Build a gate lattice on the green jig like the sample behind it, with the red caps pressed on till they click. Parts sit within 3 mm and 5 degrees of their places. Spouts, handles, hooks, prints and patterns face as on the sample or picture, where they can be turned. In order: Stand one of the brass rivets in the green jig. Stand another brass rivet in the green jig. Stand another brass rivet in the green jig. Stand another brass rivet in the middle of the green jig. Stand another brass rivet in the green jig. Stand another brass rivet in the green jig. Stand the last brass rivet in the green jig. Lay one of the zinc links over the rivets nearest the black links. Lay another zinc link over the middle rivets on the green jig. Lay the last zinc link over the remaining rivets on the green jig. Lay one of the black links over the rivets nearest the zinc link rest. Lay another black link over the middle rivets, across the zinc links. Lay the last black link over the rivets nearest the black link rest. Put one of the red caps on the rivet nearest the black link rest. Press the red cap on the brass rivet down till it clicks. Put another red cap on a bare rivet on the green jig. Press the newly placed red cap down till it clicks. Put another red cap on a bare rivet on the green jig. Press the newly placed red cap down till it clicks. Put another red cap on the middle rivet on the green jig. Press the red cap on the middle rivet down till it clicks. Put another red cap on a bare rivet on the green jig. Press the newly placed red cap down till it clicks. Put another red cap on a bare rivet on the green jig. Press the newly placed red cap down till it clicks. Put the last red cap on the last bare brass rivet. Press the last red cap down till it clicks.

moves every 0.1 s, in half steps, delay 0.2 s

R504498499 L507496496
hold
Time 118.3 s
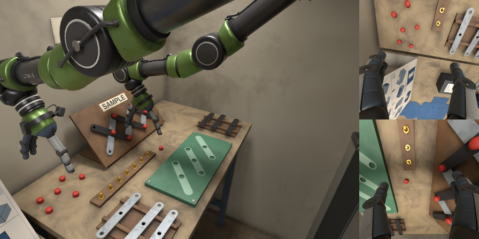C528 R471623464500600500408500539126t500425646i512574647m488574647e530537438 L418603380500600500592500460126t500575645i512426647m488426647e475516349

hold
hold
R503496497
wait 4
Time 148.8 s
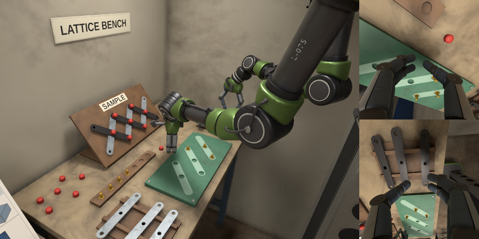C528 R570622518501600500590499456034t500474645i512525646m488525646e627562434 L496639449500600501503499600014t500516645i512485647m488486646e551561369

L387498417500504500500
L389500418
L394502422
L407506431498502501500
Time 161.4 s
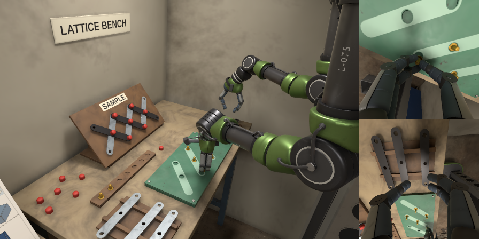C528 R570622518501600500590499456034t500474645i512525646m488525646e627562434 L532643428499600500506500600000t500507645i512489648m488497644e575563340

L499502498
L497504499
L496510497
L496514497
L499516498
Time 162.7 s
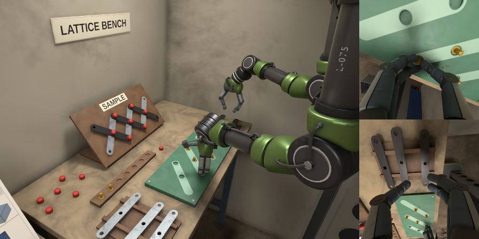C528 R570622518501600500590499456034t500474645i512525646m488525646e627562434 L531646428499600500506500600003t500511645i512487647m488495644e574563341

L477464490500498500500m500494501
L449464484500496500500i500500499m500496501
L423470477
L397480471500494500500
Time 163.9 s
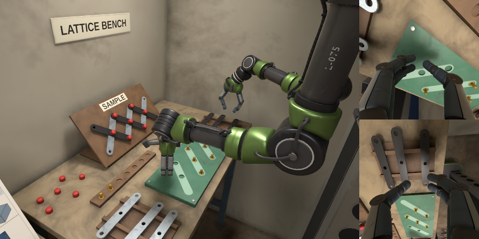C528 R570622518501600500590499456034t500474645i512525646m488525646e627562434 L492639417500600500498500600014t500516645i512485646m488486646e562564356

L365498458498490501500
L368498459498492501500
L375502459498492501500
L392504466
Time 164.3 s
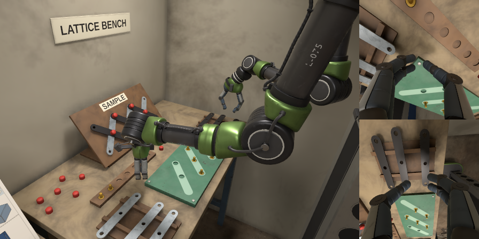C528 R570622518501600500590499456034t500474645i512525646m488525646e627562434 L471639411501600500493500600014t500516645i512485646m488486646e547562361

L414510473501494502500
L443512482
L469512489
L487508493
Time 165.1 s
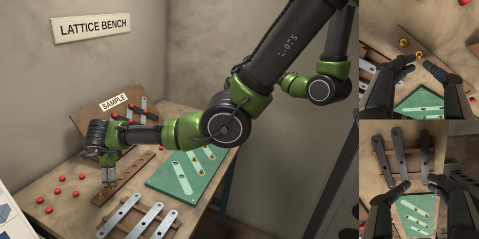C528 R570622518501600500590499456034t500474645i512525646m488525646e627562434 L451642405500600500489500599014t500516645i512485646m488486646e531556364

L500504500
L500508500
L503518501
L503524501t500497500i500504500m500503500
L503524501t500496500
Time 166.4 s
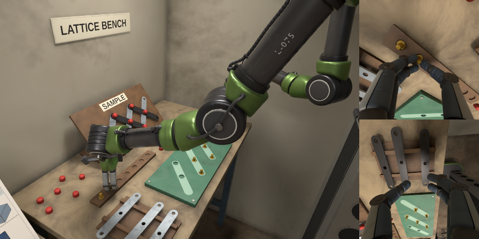C528 R570622518501600500590499456034t500474645i512525646m488525646e627562434 L451647405500600499489501599004t500512645i512488646m488494646e528555365

L506466503t500489496i500509497m500504498
L523458513i500509496m500504498
L543456525i500510496
L572466543i500511496m500502499
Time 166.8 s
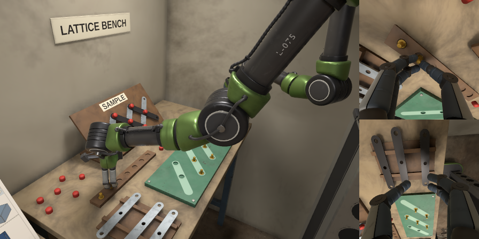C528 R570622518501600500590499456034t500474645i512525646m488525646e627562434 L452643406500600500489500599000t500508644i512489647m488497645e531556364

L595476561t500494497
L612488572
L622494578
L626498581502502499500
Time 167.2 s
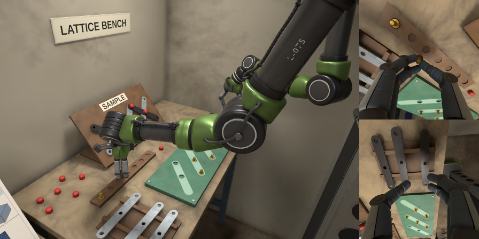C528 R570622518501600500590499456034t500474645i512525646m488525646e627562434 L464639414500600499489501599000t500508644i512489647m488497644e543560363

L629498582
L629498582
L628498580
L622502578
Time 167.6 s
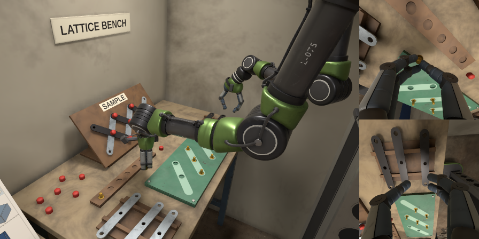C528 R570622518501600500590499456034t500474645i512525646m488525646e627562434 L483639427500600499490501599000t500508644i512489647m488497644e555563361

L614506571
L594512559500502500500
L572516543t500494498i500512495
L543518527
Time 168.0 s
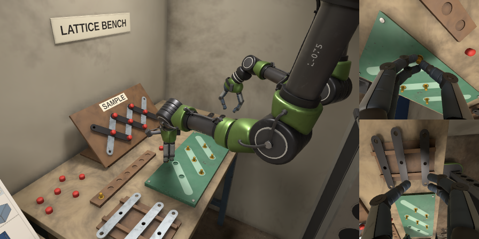C528 R570622518501600500590499456034t500474645i512525646m488525646e627562434 L501640438500600499490501600000t500508644i512489647m488497644e561564359

L523516513
hold
L504504500502500499500
hold
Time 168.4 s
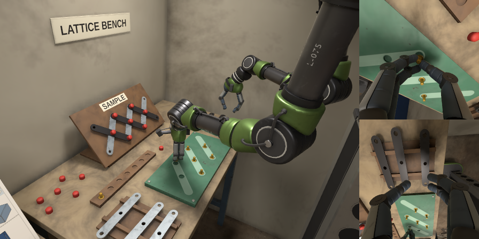C528 R570622518501600500590499456034t500474645i512525646m488525646e627562434 L507642442500600499491501600000t500508645i512489647m488497644e561564360

L502500499
hold
hold
L501502497
L500504496
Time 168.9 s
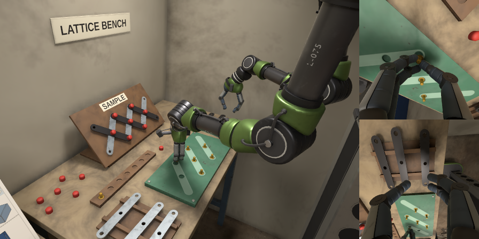C528 R570622518501600500590499456034t500474645i512525646m488525646e627562434 L507643442500600500491500600000t500508645i512489647m488497644e561564360

L498510496
L498514496
L498516496
L501516497t500496498i500509496
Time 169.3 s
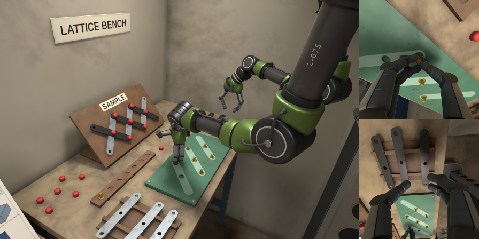C528 R570622518501600500590499456034t500474645i512525646m488525646e627562434 L506644442500600500491500600000t500508645i512489647m488497644e561564360

Lt500498500i500503499m500501500
L502506499t500501500i500499500m500499500
Lt500502500i500498500m500497500
Lt500503500i500497500m500496500
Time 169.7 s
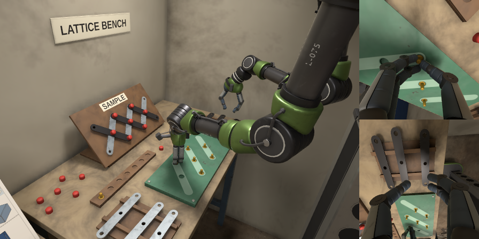C528 R570622518501600500590499456034t500474645i512525646m488525646e627562434 L506646442500600500491500600000t500509645i512488647m488497644e560564361

L501494497t500504500i500496500m500495501
L500484496t500505500m500492501
L490472489500498500500i500499499m500493501
L478464480m500494501
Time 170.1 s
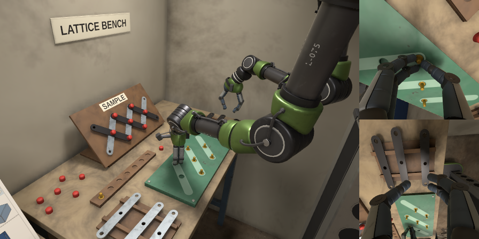C528 R570622518501600500590499456034t500474645i512525646m488525646e627562434 L506645442500600500491500600008t500513645i512485647m488492645e561564360

L454464463500494500500m500496501
L431470446500494500500
L409480430500490500500
L394488418500490500500
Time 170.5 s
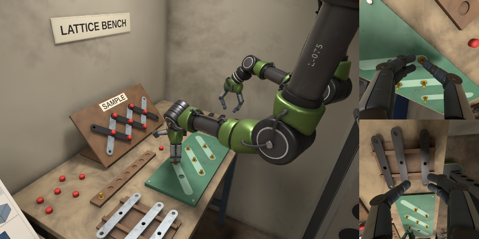C528 R570622518501600500590499456034t500474645i512525646m488525646e627562434 L501640437500600500489500599013t500516645i512485646m488486646e561564359

L387494413500488500500
L384498407500488500500
L384498407500488500500
L384498407498488501500
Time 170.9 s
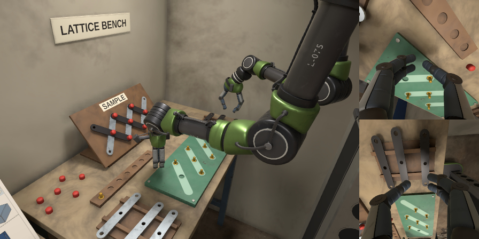C528 R570622518501600500590499456034t500474645i512525646m488525646e627562434 L484639424501600500483500599014t500516645i512485646m488486646e556563360

L384498407498488501500
L384498407498488501500
L385498409499488503500
L389502414501490502500
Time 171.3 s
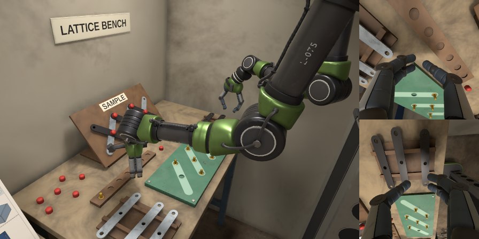C528 R570622518501600500590499456034t500474645i512525646m488525646e627562434 L465639410501600500477500597014t500516645i512485646m488486646e547562361

L406506425500490500500
L426510440500492500500
L451512458
L472512476
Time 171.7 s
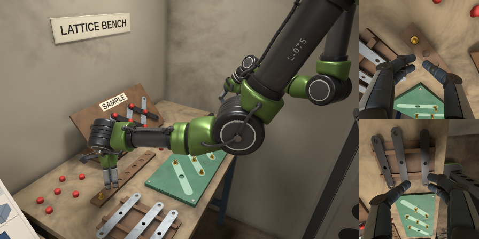C528 R570622518501600500590499456034t500474645i512525646m488525646e627562434 L450640398501600500471500596014t500516645i512485646m488486646e534558361

L487508489
hold
hold
hold
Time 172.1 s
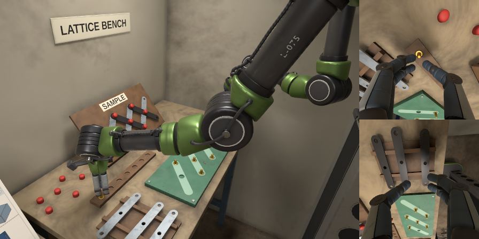C528 R570622518501600500590499456034t500474645i512525646m488525646e627562434 L446642395501600500470500595014t500516645i512485646m488486646e530556361

hold
L502504499
L503510501
L503518501
L503524501t500497500i500504500m500503500
L504524500499500503500t500496500
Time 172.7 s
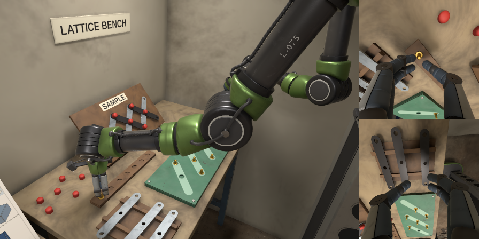C528 R570622518501600500590499456034t500474645i512525646m488525646e627562434 L446643395500600500470500595014t500516645i512485646m488486646e530556361

L504520498i500504500m500503500
L504514498t500496500i500505500m500504500
L502506499t500496500
Lt500501500i500500501m500504500
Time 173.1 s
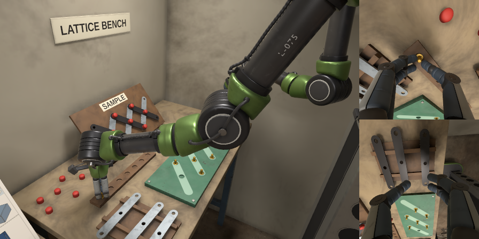C528 R570622518501600500590499456034t500474645i512525646m488525646e627562434 L446647395500600500470500595007t500512645i512489646m488488646e529556361

Li500499500m500504501
L502496499
L502492499t500499500i500502499m500499500
L503480501t500496498i500505498m500501498
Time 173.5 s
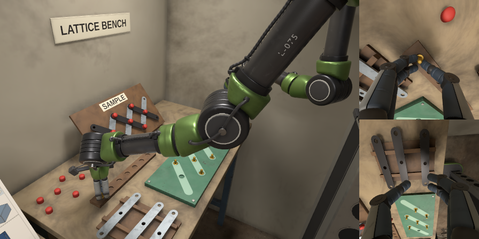C528 R570622518501600500590499456034t500474645i512525646m488525646e627562434 L446647395499600500470500595005t500512645i512489647m488493647e529556361

L508468503t500492497i500508497m500504497
L520460508t500491496i500509497m500506497
L541456514
L568464527t500494498
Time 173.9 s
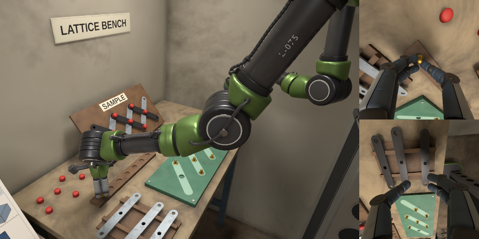C528 R570622518501600500590499456034t500474645i512525646m488525646e627562434 L446644395499600500470500595000t500510644i512490647m488495645e531557361

L594474537i500510496m500501500
L614486544499502498500
L625492550
L632496553
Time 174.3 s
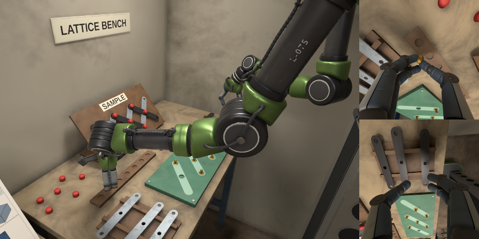C528 R570622518501600500590499456034t500474645i512525646m488525646e627562434 L456639399499600500470500595000t500509644i512490647m488498644e545561360

L633498555502502499500
L633500555
L633500552502502499500
L633500552500502500500
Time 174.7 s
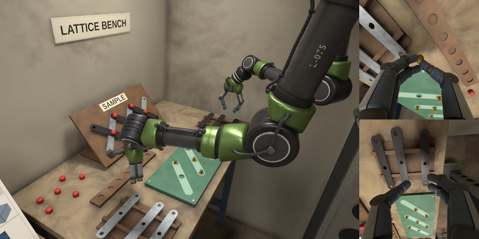C528 R570622518501600500590499456034t500474645i512525646m488525646e627562434 L476639408500600499471501596000t500509644i512490647m488498644e560564356

L632498553500504500500
L625502550
L616504545
L595512536
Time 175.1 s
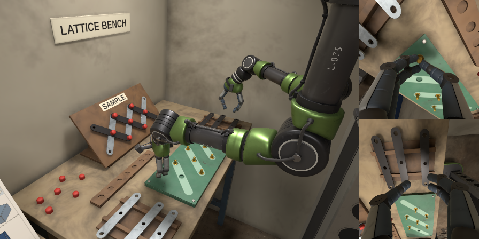C528 R570622518501600500590499456034t500474645i512525646m488525646e627562434 L496639416499600499473501596000t500509644i512490647m488498644e571564350

L573516527
L545518517i500511495
L524516508
hold
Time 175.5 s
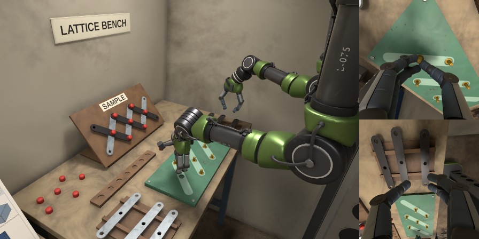C528 R570622518501600500590499456034t500474645i512525646m488525646e627562434 L511641422499600499473501596000t500509644i512490647m488498644e574563345

L504506500
L502502499
hold
hold
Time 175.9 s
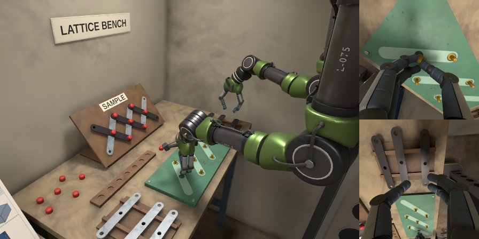C528 R570622518501600500590499456034t500474645i512525646m488525646e627562434 L513642423500600499473500596000t500509644i512490647m488498644e574563345

L501502497
L500506496
L499512494
L499516494
L499516494
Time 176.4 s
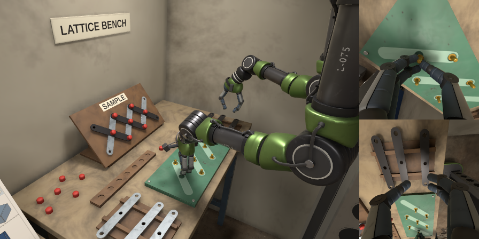C528 R570622518501600500590499456034t500474645i512525646m488525646e627562434 L513643423500600500473500596000t500509644i512490647m488498644e574563345

L500514496t500496499i500508497
L501510497t500499500i500503499
L502506499t500501500i500499500m500499500
Lt500502500i500498500m500497500
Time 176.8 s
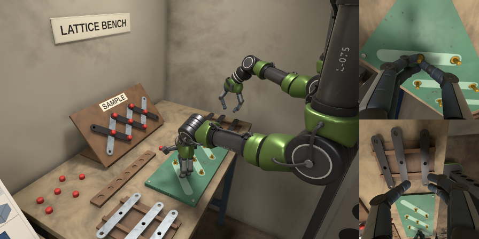C528 R570622518501600500590499456034t500474645i512525646m488525646e627562434 L512646422500600499473500596000t500509645i512490647m488498644e574563346

Lt500503499i500497499m500496500
L501494497t500504500i500496500m500495501
L500484496t500503500m500497500
L497472486500496500500m500498500
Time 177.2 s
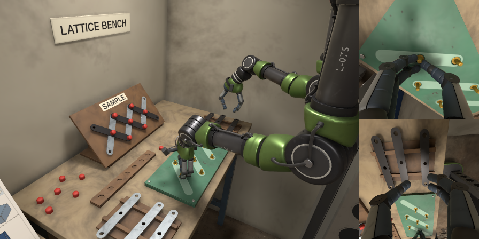C528 R570622518501600500590499456034t500474645i512525646m488525646e627562434 L512646422500600499473500596004t500512644i512488646m488495644e574563346

L494464471500490500500t500504500i500496500m500492501
L486464444500478500500t500511501i500490500m500484502
L479468416499468498500m500485502
L470478391499458498500t500508501i500493500m500489501
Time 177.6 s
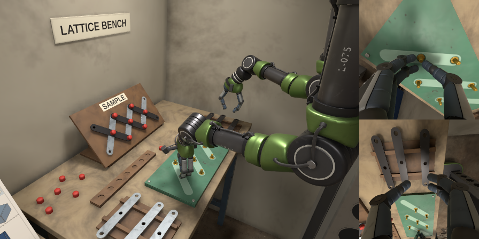C528 R570622518501600500590499456034t500474645i512525646m488525646e627562434 L512642420500600500471500596013t500516645i512484647m488489645e576563343

L465486374499452498500
L464492363497448499500
L462494359497446499500
L462494358497446499500
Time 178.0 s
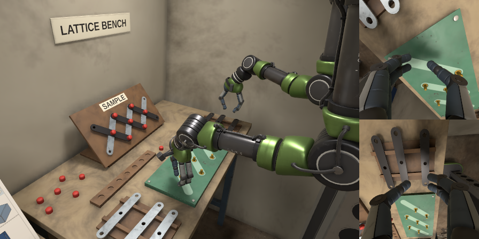C528 R570622518501600500590499456034t500474645i512525646m488525646e627562434 L507639404501600500451501587033t500526646i512475647m488476646e585561341

L462496358497446499500
L462496359496446500500
L463500366496448500500
L468504383496456500500
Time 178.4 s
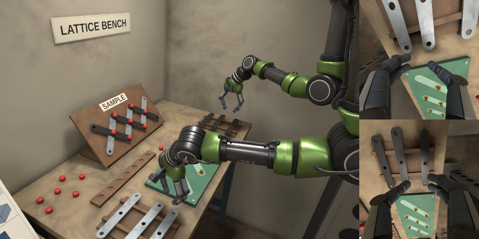C528 R570622518501600500590499456034t500474645i512525646m488525646e627562434 L501638382502600500428502569034t500526646i512475647m488475646e593560346

L475510405497464499500
L482514435497476499500
L489514463
L495510482498494501500
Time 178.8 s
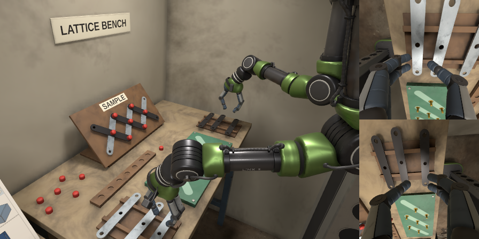C528 R570622518501600500590499456034t500474645i512525646m488525646e627562434 L496639364503600499414503551034t500526646i512475647m488475646e593560352

hold
hold
hold
hold
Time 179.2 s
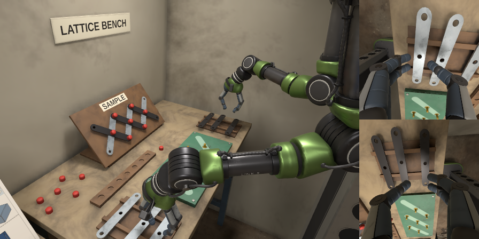C528 R570622518501600500590499456034t500474645i512525646m488525646e627562434 L495640361503600499412503547034t500526646i512475647m488475646e592560353

L501506497
L503516496
L502528495
L502536495
L500534496
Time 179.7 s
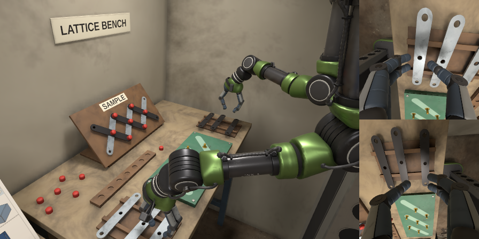C528 R570622518501600500590499456034t500474645i512525646m488525646e627562434 L495642361503600499412503547034t500526646i512475647m488475646e592561353

L501528497t500495500i500505500m500504500
L502518499t500494500
L500510500498500501500t500494500i500506500m500504500
L502506499t500501500i500506500m500504501
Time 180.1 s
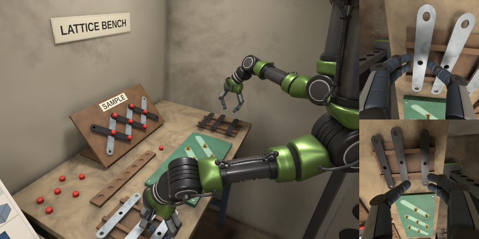C528 R570622518501600500590499456034t500474645i512525646m488525646e627562434 L495647360503600499412503547028t500523646i512478647m488478646e590561353

Lt500498499i500502499m500501500
Lt500494498i500503499m500502499
Lt500490497i500504498m500504498
L500494500t500489497i500506498m500506498
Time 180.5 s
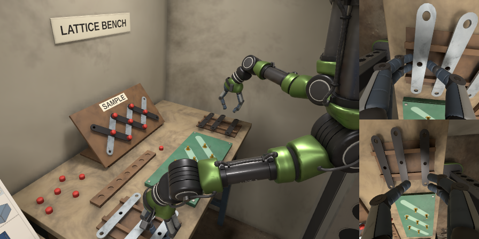C528 R570622518501600500590499456034t500474645i512525646m488525646e627562434 L495648360503600498412503547025t500522646i512480647m488479647e590561353

L500486500t500491497i500507498
L501472502500502500500
L505462506500504500500
L511456521500514500500
